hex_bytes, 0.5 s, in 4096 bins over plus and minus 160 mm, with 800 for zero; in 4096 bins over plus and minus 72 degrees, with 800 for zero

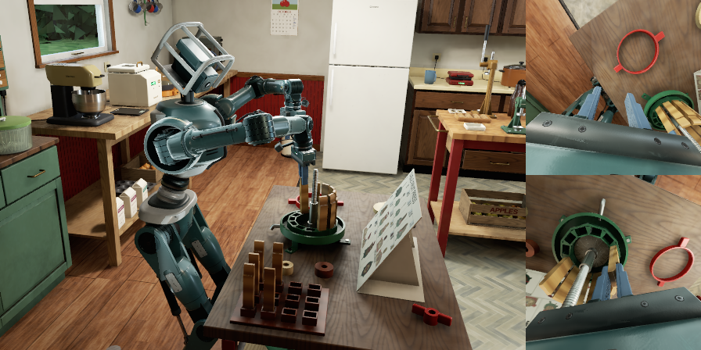R 158 595 1609, 8 100 4, -32 -2 95, 11. L 128 518 1894, 1 100 0, 59 -1 -81, 44. Base. Camera 799, 1 34 94, 100 -2 0

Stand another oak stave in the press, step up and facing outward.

7828028C680186B7FBFFE8008008008008008009A1800800800
